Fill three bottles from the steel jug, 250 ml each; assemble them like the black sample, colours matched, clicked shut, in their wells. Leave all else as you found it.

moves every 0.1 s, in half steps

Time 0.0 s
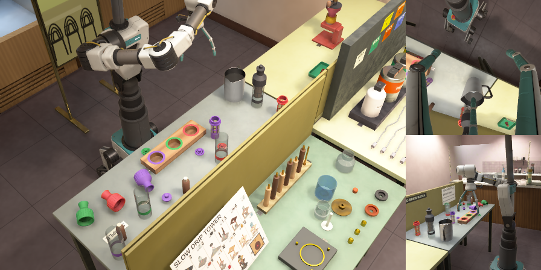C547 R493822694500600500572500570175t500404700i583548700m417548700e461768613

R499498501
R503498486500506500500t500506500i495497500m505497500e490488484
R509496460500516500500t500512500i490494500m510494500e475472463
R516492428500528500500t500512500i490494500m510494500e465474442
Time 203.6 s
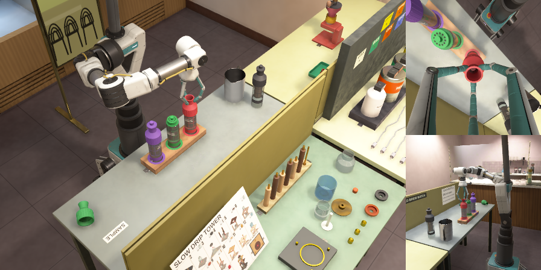C547 R486829611499600502549498587029t500480698i519510698m482510698e421761550

R500498503t500498500i501500500m499500500
Rt500498500i501501500m498501500
R499494501t500497500i501501500m498501500
R499488501t500494500i505503500m495503500
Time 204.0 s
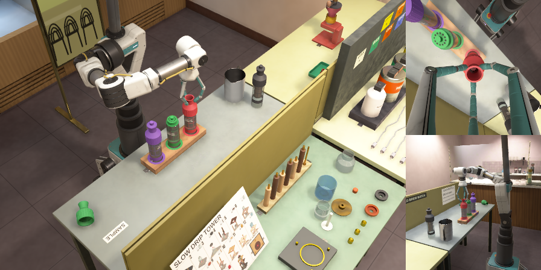C547 R486829611499600502549499587035t500476698i521512698m480512698e421761550

R499464501t500493501i506504501m494503501
R494438497m496502501
R477418477t500494501i505503500m494503501
R455414452499504499500t500495501i503502500
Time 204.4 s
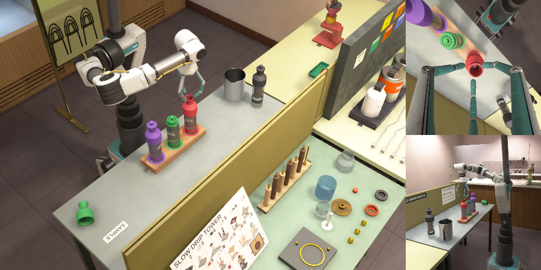C547 R484818609499600502549499587051t500468699i528516699m473515699e419757550

R432426429m496502501
R418442415499506501500
R410462409499506501500
R407474406499506501500e371504464
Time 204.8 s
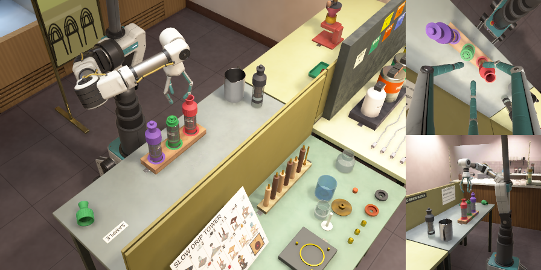C547 R470809594500600502552499586055t500466700i529517699m470517700e402755544

R403488408499506501500e363502473
R401496409499506501500e361512477
R400506411499506501500e367530480
R401512409499506501500
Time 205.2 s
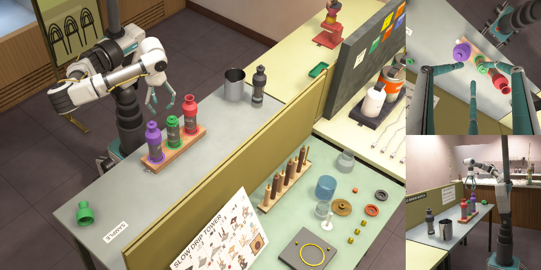C547 R453809577500600502555499584055t500466700i529517699m470517700e378757540

R401518412499506501500
R400524413499506501500
R401530415499506501500
R401534415499506501500
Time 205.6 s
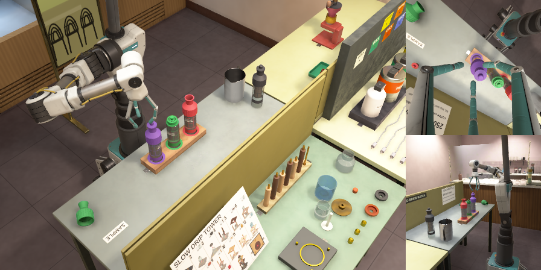C547 R436813561500600502558499582055t500466700i529517699m470517700e357767539

R403540416499506501500
R403544419499506501500
R404548421497506500500
R405552422497506500500
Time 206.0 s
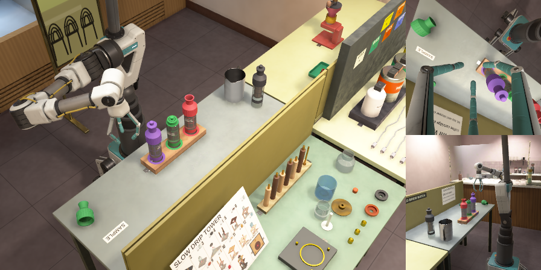C547 R419821547500600501561499579055t500466700i529517699m470517700e338778542

R405556422499506501500
R407558423499506501500
R408562425499506501500
R410566426497506500500
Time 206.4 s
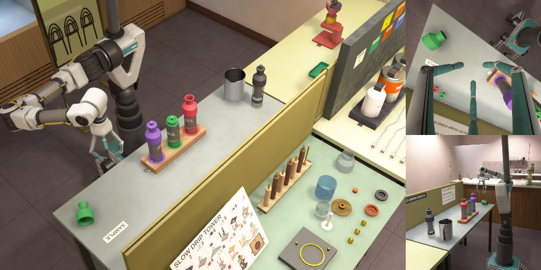C547 R403832533500600501563499577055t500466700i529517699m470517700e323787549

R411570428497506500500
R412574429497506500500
R415576432499506501500
R418580432499506501500
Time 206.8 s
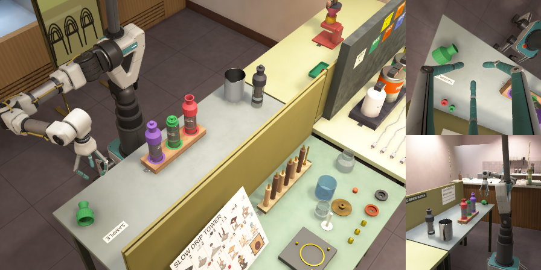C547 R388845520500600501566499575055t500466700i529517699m470517700e312793558

R422586433
R427588438497504500500
R442580453
R460566469
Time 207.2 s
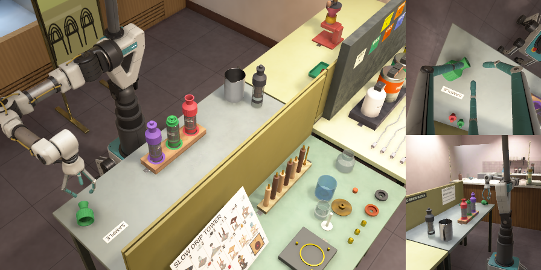C547 R377860510500600501568499574055t500466700i529517699m470517700e306796563

R479542484
R490520493
R497506500
hold
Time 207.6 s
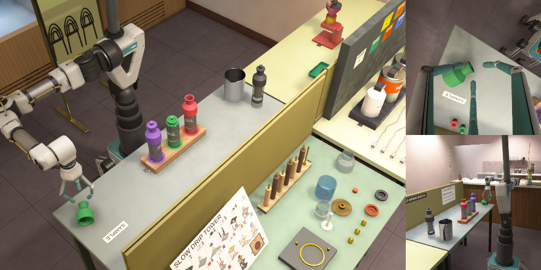C547 R375865508500600500568500574055t500466700i529517699m470517700e305796565

hold
hold
hold
hold
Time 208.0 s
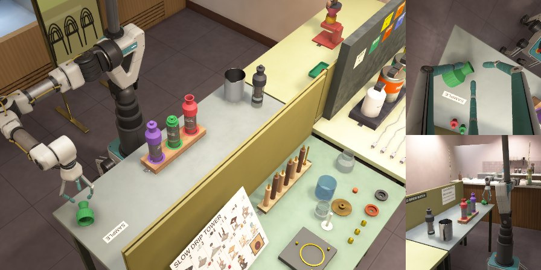C547 R375865508500600500568500574055t500466700i529517699m470517700e305796565

hold
hold
R500494503
hold
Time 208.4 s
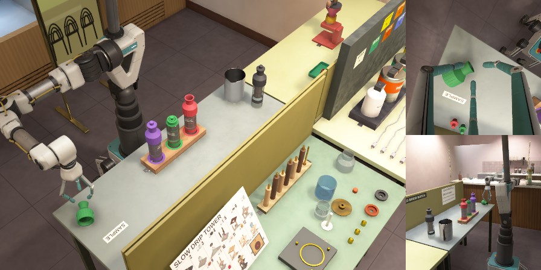C547 R375864508500600500568500574055t500466700i529517699m470517700e305796565

hold
hold
R501524501
R501548501
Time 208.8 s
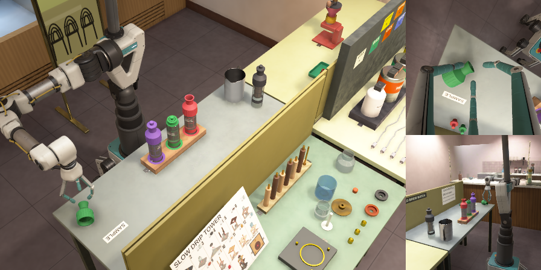C547 R375866508500600500568500574055t500466700i529517699m470517700e305796564

R501566501
R500562500t500503500i498499500m503499500
R500544503t500508500i493496500m508496500
R500522503t500512500i490494500m511494500
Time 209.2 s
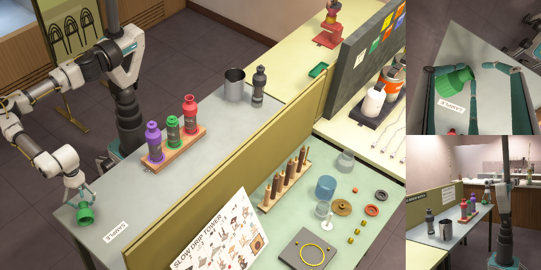C547 R375876508500600500568500574045t500472700i525514699m475515700e306796564

R500506503t500511500i490494500m510494500
R500500503t500500499i501501500m501498499
R500500503
hold
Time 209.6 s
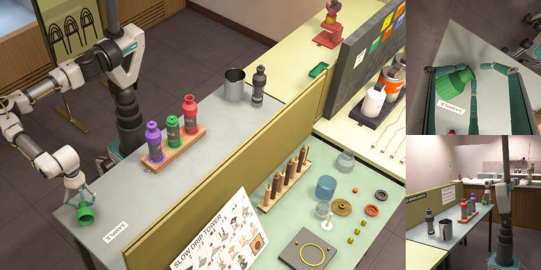C547 R375877508500600500568500574042t500472699i523514699m476515700e306796564

Rm500498499
hold
hold
R501476496
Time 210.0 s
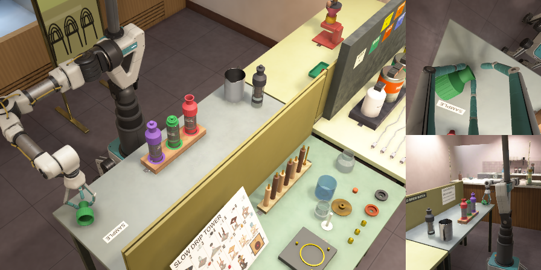C547 R375877508500600500568500574043t500472699i524514699m476514699e305796564

R504454490
R507434482
R509428477
R510432476
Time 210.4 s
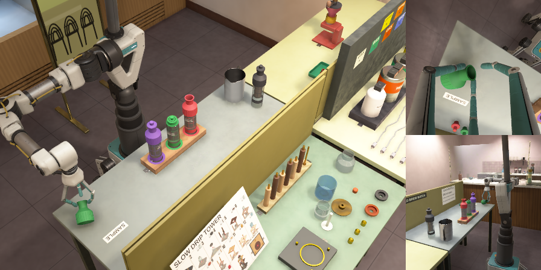C547 R376867504500600500568500573043t500472699i524514699m476514699e307795563

R509442477
R506460486
R501476493
hold
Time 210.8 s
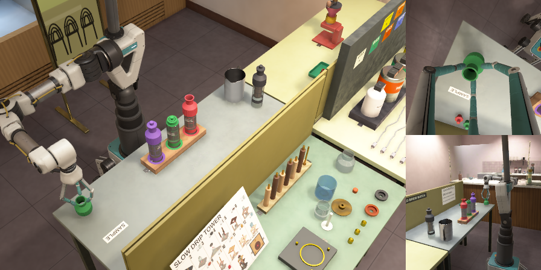C547 R377861502500600500568500574043t500472699i524514699m476514699e309794560

hold
hold
R500510503
R500522503t500501500m501499500
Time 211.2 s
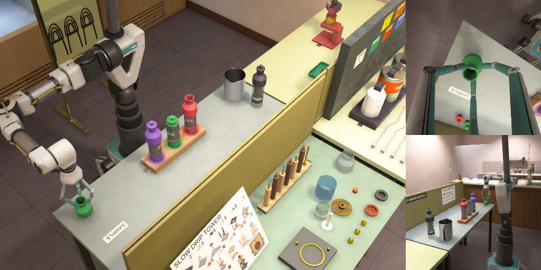C547 R377862501500600500568500574043t500472699i524514699m476514699e309794560

R500524503
R500518503t500499500m499500500
R500516506i501500500
R497516506
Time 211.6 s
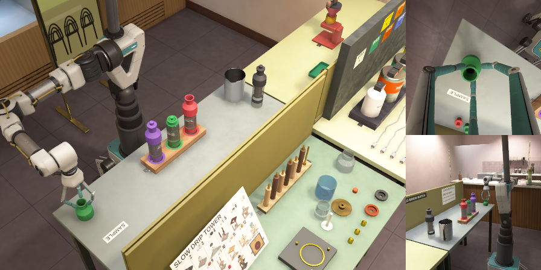C547 R377866501500600500568500574045t500471699i524514699m475514699e309794560

R497514503i501501500
R497510497i501501500m500501500
R500506494t500499500
hold
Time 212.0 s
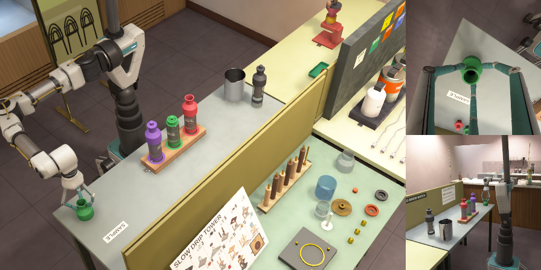C547 R377868501500600500568500574046t500470699i525515699m475515699e309794560

Rm499500500
hold
hold
R503500494
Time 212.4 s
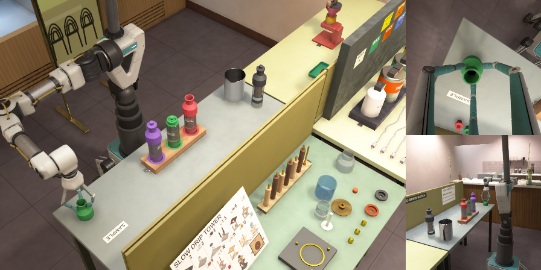C547 R377868500500600500568500574047t500470699i525515699m474515699e309794560

R504502490t500502500i498499500m502499500
R506502492t500507500i493496500m507496500
Rt500511500i490494500m510494500
Rt500501500i499499500m502499500
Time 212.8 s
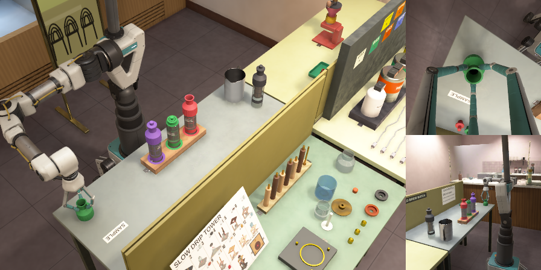C547 R377869499500600500568500574031t500478699i519511700m480511700e311794559

Rt500504499i494496498m507496498
Rt500508497i487493495m513493495
Rt500513496i483491494m517491494
hold
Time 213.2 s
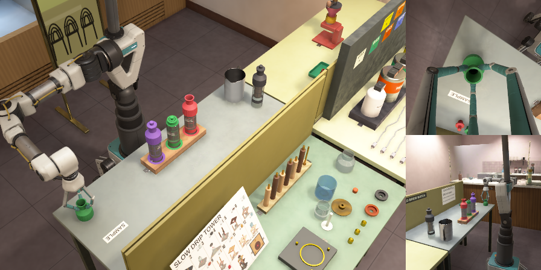C547 R377869499500600500568500574029t500480698i518510698m482510699e311794559

hold
Rt500509498i484491495
hold
hold
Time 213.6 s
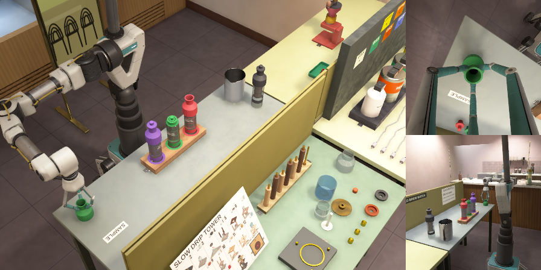C547 R377869499500600500568500574029t500480698i518510699m482510699e311794559

R503470506
R507440513
R520410531500498500500
R532396550500496500500
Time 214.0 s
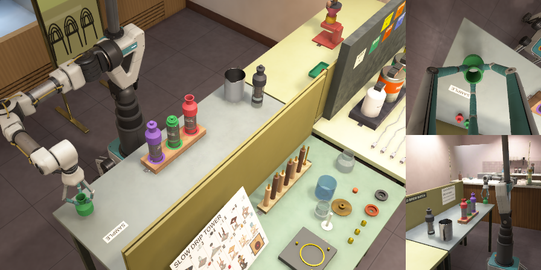C547 R379860501500600500567500574029t500479698i518510699m482510699e310794559

R545390565
R552392572500494500500
R559396577
R562400577501494501500
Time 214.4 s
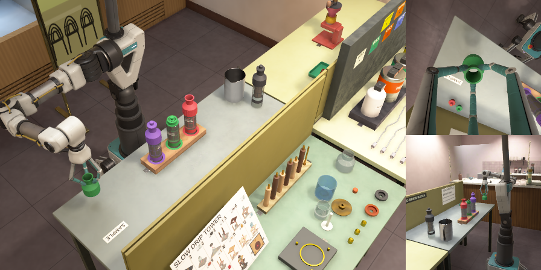C547 R388842513501600499565500576029t500479698i518510699m482510699e313792557

R568404577
R569408578501496501500
R573410579500496500500
R573412579500494500500
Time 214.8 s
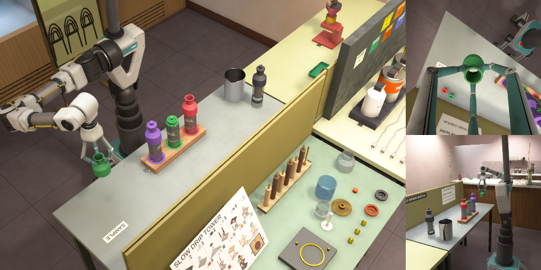C547 R400826526500600499563501577029t500479698i518510699m482510699e321789551

R578414581i484493495m516493495
R580418581503494500500
R583422581e569434473
R585424582500496500500e568426478
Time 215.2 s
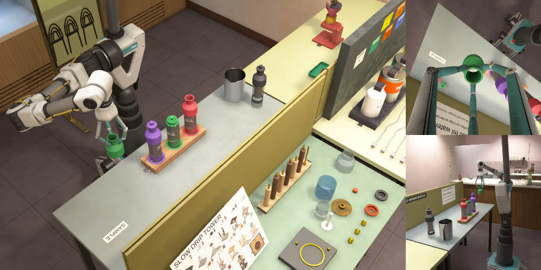C547 R414813539500600500561500579029t500480698i518510699m481510699e334782544

R586428584500496500500e574428480
R587434585500494500500e585438480
R592442586e585430489
R593448588501496499500e585420500
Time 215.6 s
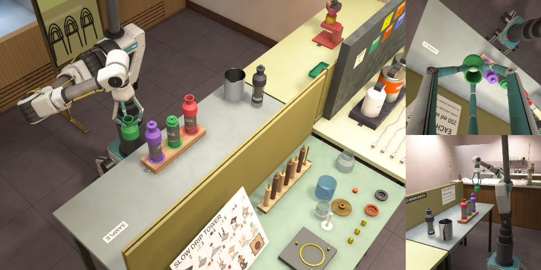C547 R430802553499600500559501581029t500480698i518510699m481510699e349768540

R595456592501496499500i484492494m517494494e582422506
R596466594501496499500e588430509
R597480595500496500500e595444507
R597494595500494500500e599456509
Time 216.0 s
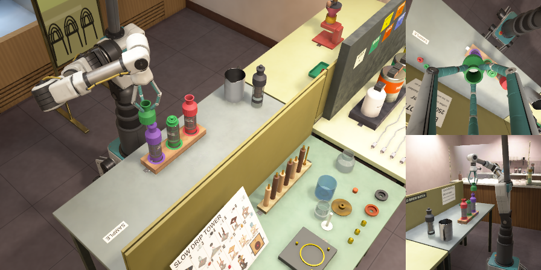C547 R446797569499600500557501582028t500480698i518510699m482510698e366755542

R595514595e596468509
R590532594501496499500
R582556588501496499500
R569574578
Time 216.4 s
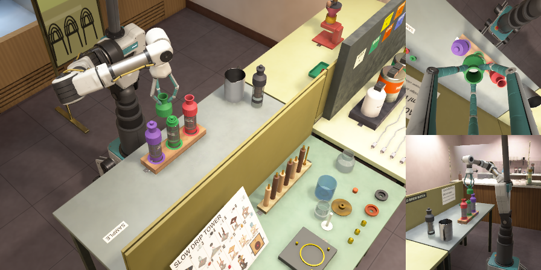C547 R462803584499600500555501584028t500480698i518510699m482510698e384749544

R548576557
R528564537
R511540520
R504520510
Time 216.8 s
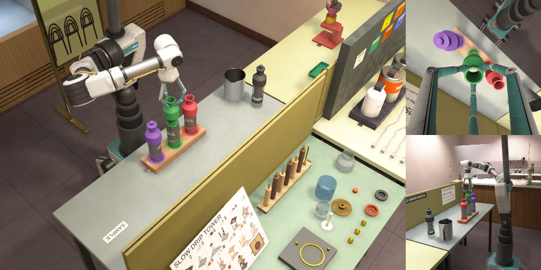C547 R467814590500600500554500584028t500480698i518510699m482510698e392752544

hold
hold
hold
R499512504
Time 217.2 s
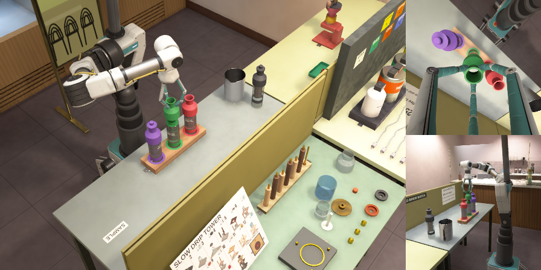C547 R467815590500600500554500584028t500480698i518510699m482510698e392752543

R499526504
R497538503
R499540501
R499540501
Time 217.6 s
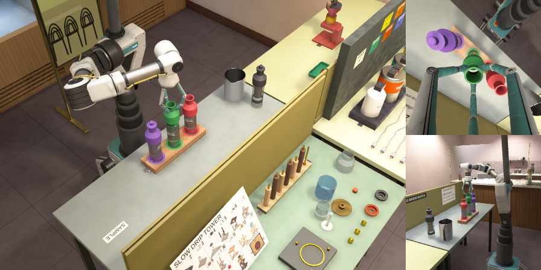C547 R467821590500600500554500584028t500480698i518510699m482510698e393755542

R500536503
R500526503
R499518504
R499510504e493506496
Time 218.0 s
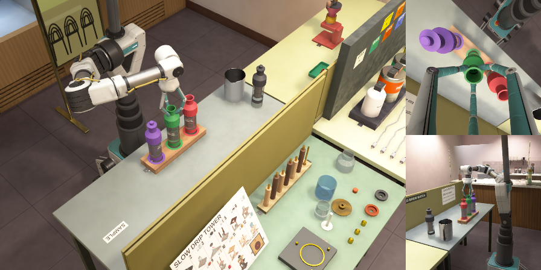C547 R466826590500600500554500584028t500480698i518510699m482510698e393757541

R501510504e496502499
R501510504
R500512503
R500512503i483493494m516493495
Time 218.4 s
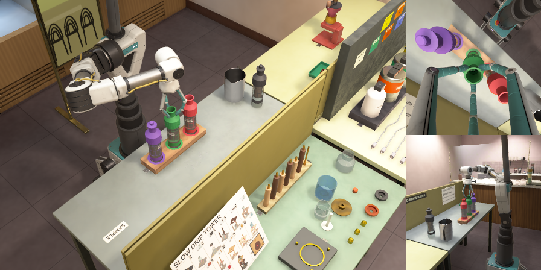C547 R467828590500600500554500584028t500480698i518510699m482510698e393757541

R500512503
R500510503
R500510503
R500512503
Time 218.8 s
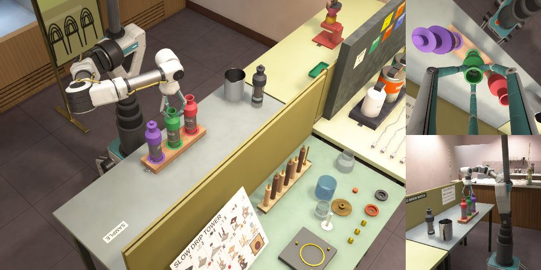C547 R467830590500600500554500584028t500480698i518511698m482510698e393758541

R500518503t500511497i484490495m516491495
R500522503
R499524501
R499524501
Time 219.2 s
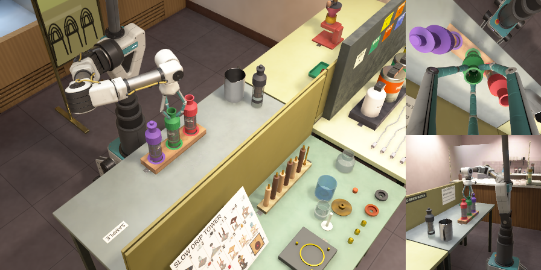C547 R467831590501600500554499584028t500480698i518510698m482510698e393759541

hold
hold
hold
hold
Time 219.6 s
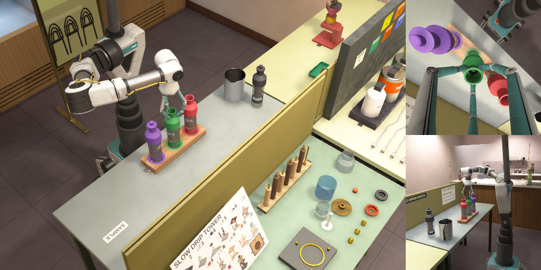C547 R467831590501600501554499584028t500480698i518510698m482509698e393759541

hold
hold
hold
hold
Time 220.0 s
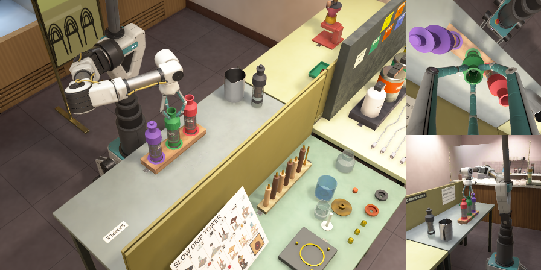C547 R467831590501600501554499584028t500480698i518510698m482509698e393759541

hold
R499524501
hold
hold
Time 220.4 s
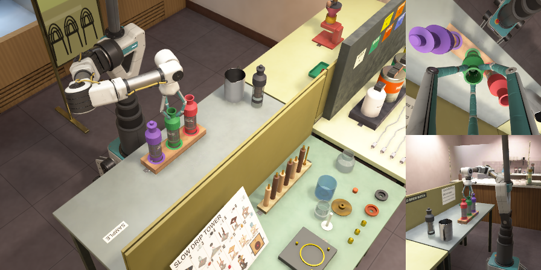C547 R467831590501600501554499584028t500480698i518510698m482509698e393759541

hold
hold
hold
hold
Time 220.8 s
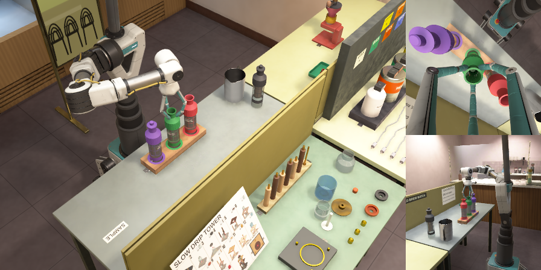C547 R467831590501600501554499584028t500480698i518510698m482509698e393759541

hold
hold
hold
hold
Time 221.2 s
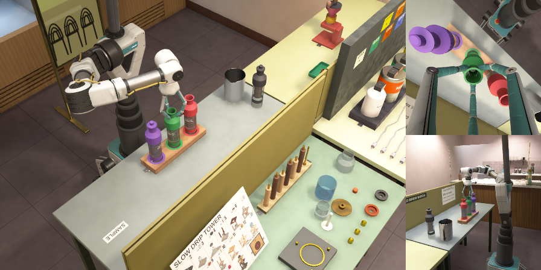C547 R467831590501600501554499584028t500480698i518510698m482509698e393759541

hold
hold
hold
hold
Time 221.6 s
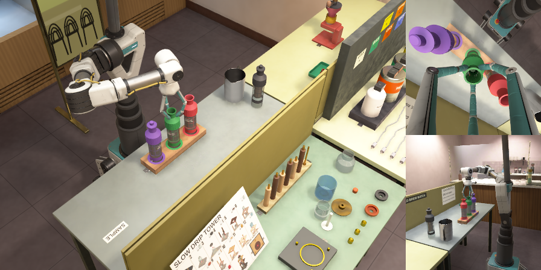C547 R467831590501600501554499584028t500480698i518510698m482509698e393759541

hold
hold
hold
hold
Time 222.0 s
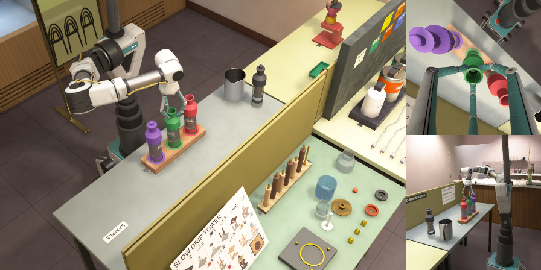C547 R467831590501600501554499584028t500480698i518510698m482509698e393759541

hold
hold
hold
hold
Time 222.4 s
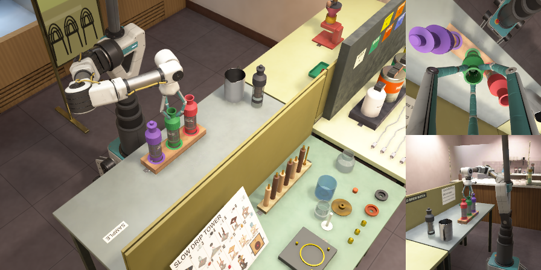C547 R467831590501600501554499584028t500480698i518510698m482509698e393759541

hold
hold
hold
hold
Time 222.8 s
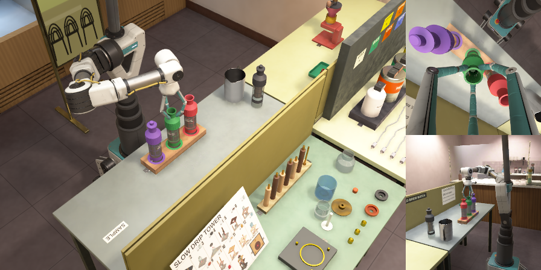C547 R467831590501600501554499584028t500480698i518510698m482509698e393759541

hold
hold
R499522501
R499510501t500520494i474486491m526486491
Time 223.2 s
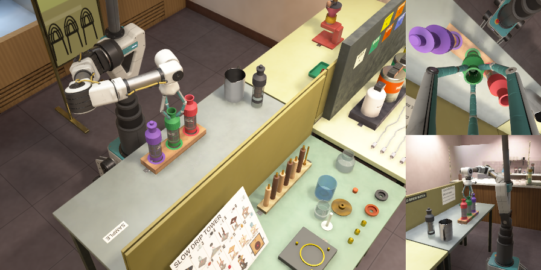C547 R467831590501600501554499584028t500480698i518510698m482509698e393759541

R499498501t500519494i476487491m524487491
R499494501t500506499i492495498m508495498
Rt500499500i501500500m499500500
R499494504t500497500i501500500m499500500
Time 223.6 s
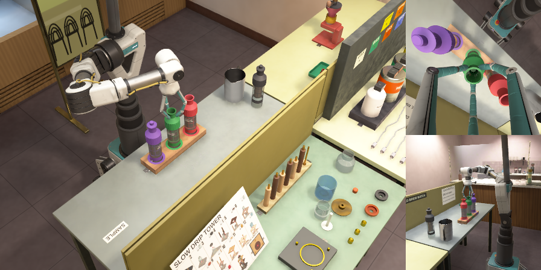C547 R467830590500600500554500584031t500479698i520511699m481510698e393759541

R499494504t500497500i501500500m498501500
R500492503t500497500i502501500m498501500
R500488503t500494501i505503500m495503500
R500466503t500493500i506504500m494504500
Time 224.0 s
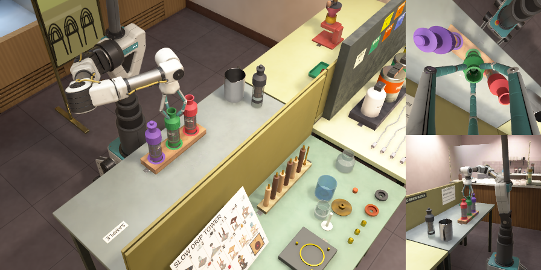C547 R467829590500600500554500584041t500473699i523513699m477513699e393758541

R500444497t500501501i498500501m502500501
R500430472t500503501i497499501m503499501
R500434438t500503501
R497462404
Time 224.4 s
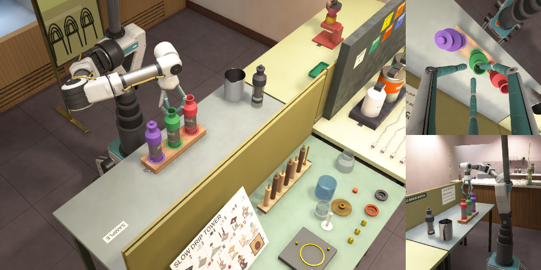C547 R467818583500600500554500584038t500475700i522513700m478513700e390755542

R493492385t500508498i491495497m509495497e443524483
R488520377t500502500i498499500m502499500e445534481
R486530376500498500500t500505499i494496499m506497499e446536483
R485538377499496501500t500510497i487492496m513493496
